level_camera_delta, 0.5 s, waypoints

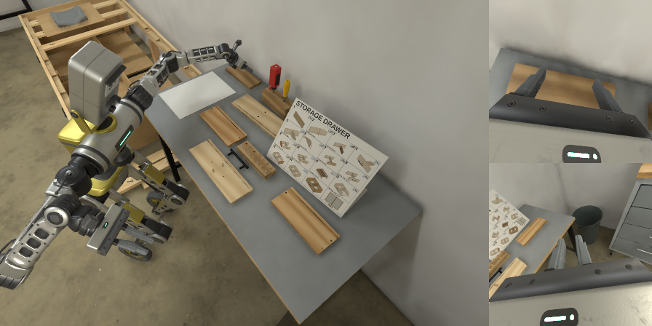R -251 678 245, 86 46 -24, -27 0 -96, 20. L 5 942 1402, 53 73 42, 62 0 -78, 90. Base. Camera 1001, 0 80 60, 100 0 0

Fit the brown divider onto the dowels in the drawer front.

L517509513500501500500 B500500500
